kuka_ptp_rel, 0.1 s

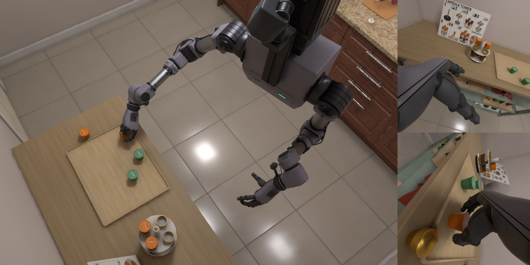R joints -9 43 86 77 -34 -96, 461 -510 39, 53 -31 -79, 50 86 0, 57, tips 15 10 124, 24 83 126, 5 83 126, -11 40 66, -27 37 59. L joints -17 -3 140 26 -86 37, 357 142 208, -2 -72 -69, -95 -20 23, 96, tips 15 12 123, 26 -105 124, 5 -106 125, -16 -106 122, -40 -102 103. Torso joints 713. Base. Camera 921 325 1614, -39 -31 -87, -65 76 2

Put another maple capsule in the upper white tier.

R: GRIP(55.4)
R: SET_thumb({thumb_x -0.3, thumb_y 2.1, thumb_z 0.0})
R: SET_index({index_x -0.2, index_y -1.5, index_z 0.0})
R: SET_middle({middle_x 0.0, middle_y -2.0, middle_z 0.0})
